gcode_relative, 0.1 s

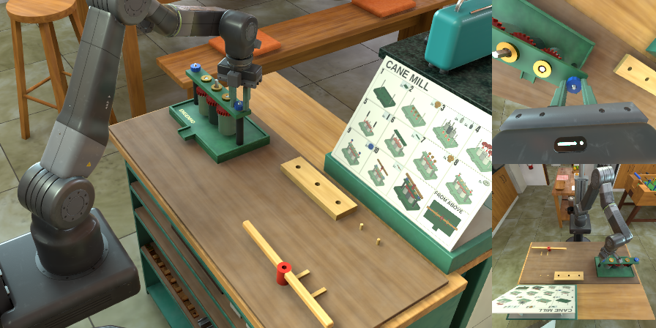R 611 144 171, 0 0 -100, 54 -84 0, 27. Base. Camera -90 -961 1019, 43 65 -63, 84 -54 1

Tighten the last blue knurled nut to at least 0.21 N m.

G91 G1 X0.0 Y0.0 Z0.0 A0.0 B0.0 C0.0 S42.0
